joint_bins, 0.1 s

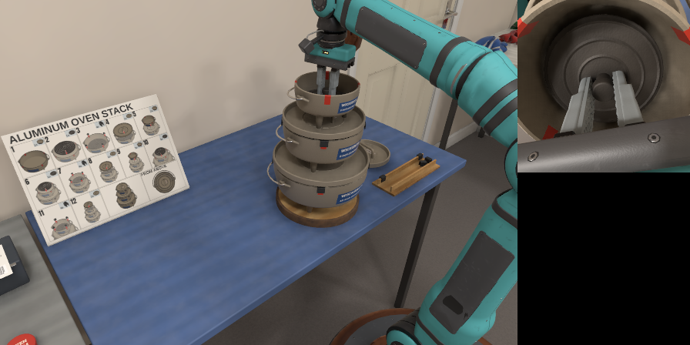R joints 31 -14 94 0 100 68, 431 -227 346, 0 0 -100, 99 -17 0, 21. Camera 154 708 762, 37 -74 -57, -90 -44 -1

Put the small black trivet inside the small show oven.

128 128 128 128 128 128 78
